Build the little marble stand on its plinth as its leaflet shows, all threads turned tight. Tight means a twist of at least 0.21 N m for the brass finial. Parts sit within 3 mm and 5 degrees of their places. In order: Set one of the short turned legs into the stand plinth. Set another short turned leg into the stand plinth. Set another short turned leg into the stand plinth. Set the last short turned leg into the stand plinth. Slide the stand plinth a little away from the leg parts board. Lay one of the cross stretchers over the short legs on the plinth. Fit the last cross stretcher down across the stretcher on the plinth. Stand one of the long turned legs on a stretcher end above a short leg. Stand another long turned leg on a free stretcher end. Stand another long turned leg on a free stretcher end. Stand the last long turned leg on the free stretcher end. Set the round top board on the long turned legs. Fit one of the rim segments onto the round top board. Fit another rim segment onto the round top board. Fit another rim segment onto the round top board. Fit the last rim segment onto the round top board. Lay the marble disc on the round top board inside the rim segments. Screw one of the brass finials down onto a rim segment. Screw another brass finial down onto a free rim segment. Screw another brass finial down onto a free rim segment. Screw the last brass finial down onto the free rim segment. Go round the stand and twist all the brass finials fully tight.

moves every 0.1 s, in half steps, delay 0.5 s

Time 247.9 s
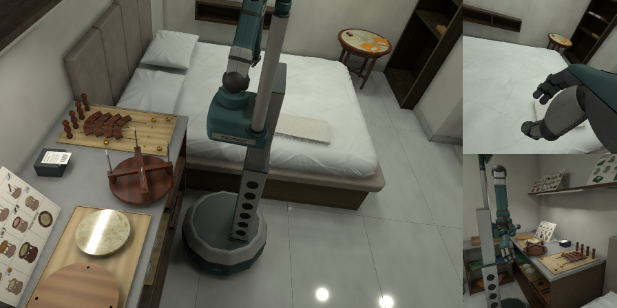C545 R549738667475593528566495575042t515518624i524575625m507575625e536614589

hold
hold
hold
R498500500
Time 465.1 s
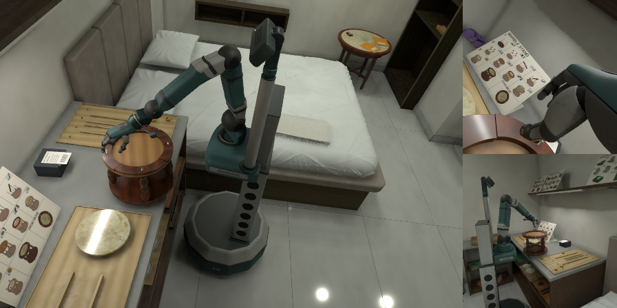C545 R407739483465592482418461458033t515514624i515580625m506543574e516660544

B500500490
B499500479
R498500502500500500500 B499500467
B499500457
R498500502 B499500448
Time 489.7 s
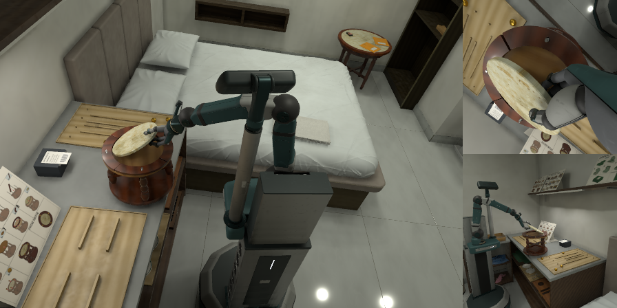C545 R440730500403520515521597507022t515541622i524580625m505577625e564659467

R510516497498500486500t500488501m501503500
R511526494495500480500t500489500i500503500m501507500
R509532493495498475500i500502501m501507500
R507534493494498471500i500502501m501506500
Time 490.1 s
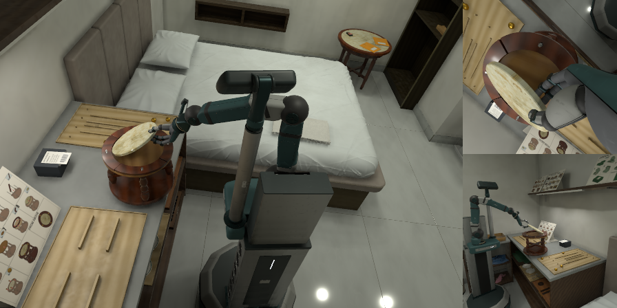C545 R445727498403521514522597507037t515529624i523582625m506580625e569659466

R503534495492500469500t500497500
R500534498492500469500i500495500m500499500
R500532500494500473500i500494500m500497500
R500528500495500476500i500493500m500496500
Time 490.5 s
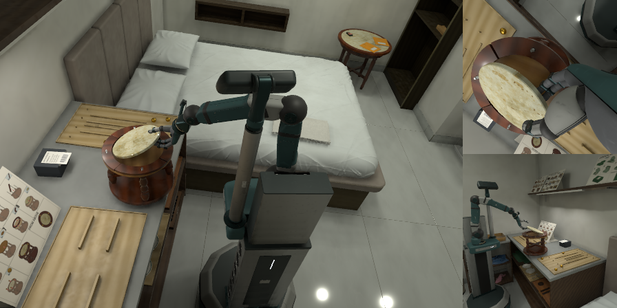C545 R447734497408536513537593504059t515516624i524591625m507589625e567659466

R502520500496500484500i500493500
R502512502499500490500i500493500m499496500
R502504502i499493500m499496500
R502500502500500498500i499493500
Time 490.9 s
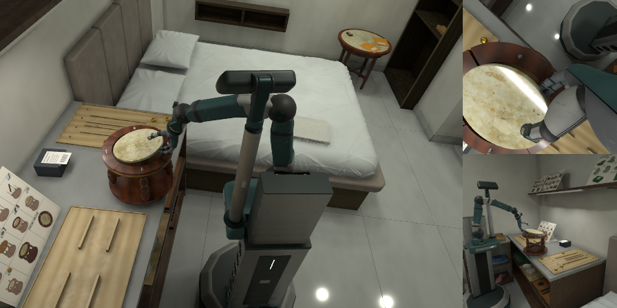C545 R447741496416553510553585500062t515515624i524592625m507591625e557660468

Rm500497500
hold
hold
hold
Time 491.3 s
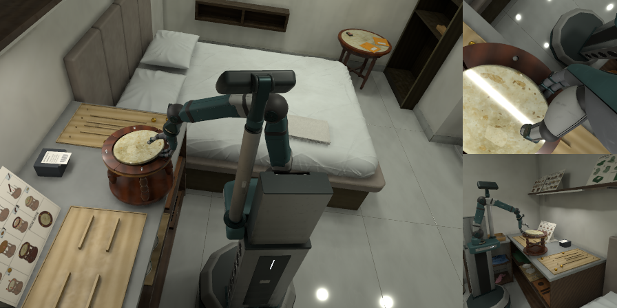C545 R447745496420560509560580498060t515514624i524590625m507588625e553661469

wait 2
R500500502500500498500
R498504502499500496500
R494506503
R494506503499500496500
R494506503499500496500i501494501
R494508503m500498499
R494508503500500498500
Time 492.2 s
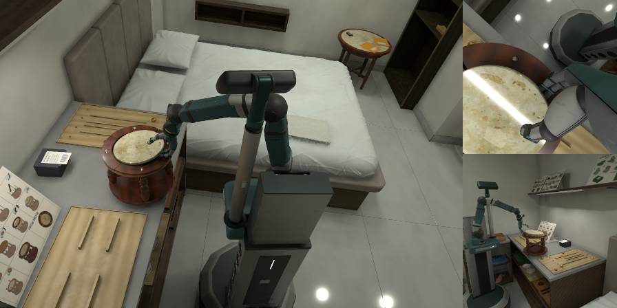C545 R447745496421561509561580498058t515514624i523588625m506587625e552662470

R496506503i500496500
Rm500501500
hold
Ri500498500m500502501
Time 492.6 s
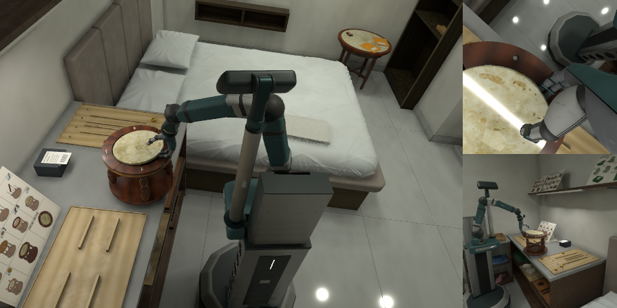C545 R446746497423563509563578497057t515514624i524588625m506586625e549662470

hold
Ri499498500m500503501
Ri499498500
Ri499498500
R496506503i500498500m499503500
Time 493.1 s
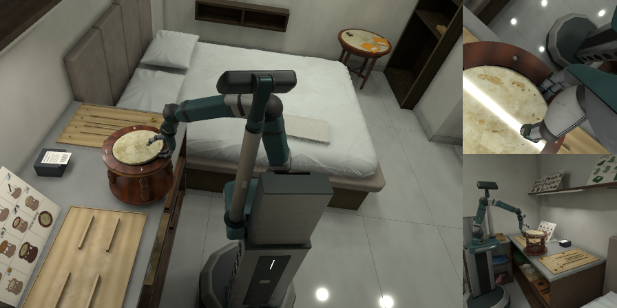C545 R446747497424564509564577497057t515514624i524588626m506586626e549663470

R494506503
R492506503i500498500
Rm500503500
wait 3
Ri500496500
hold
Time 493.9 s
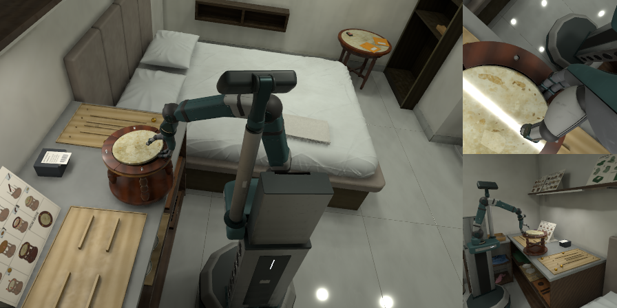C545 R446746497424564509564577497059t515514624i524589625m506587625e548663470

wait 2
Ri500496500m501502500
hold
R496506503
Ri500496500
hold
Ri500495500
hold
R502506500
R510506497
R521506493500498502500
R531504490i499496500m499504500
R533494487500498502500
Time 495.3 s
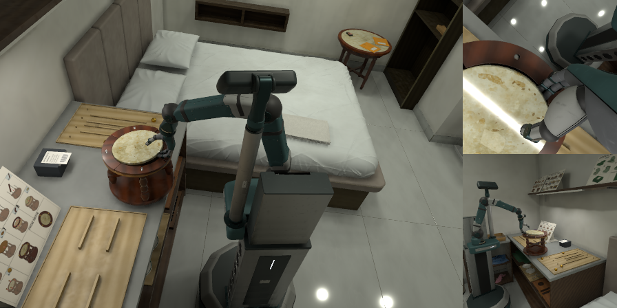C545 R445746497424564509564577497059t515514624i524589625m507587625e548663470

R527482490
R521462491i500498500
R517446494i500496500m500496500
R513450494i500495500m500492500
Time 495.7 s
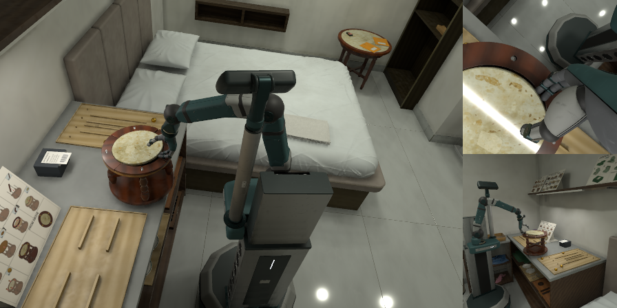C545 R449747495423563508564577498055t515514624i524585625m507585625e552662469

R508466497m500491500
R502482498500498500500
hold
hold
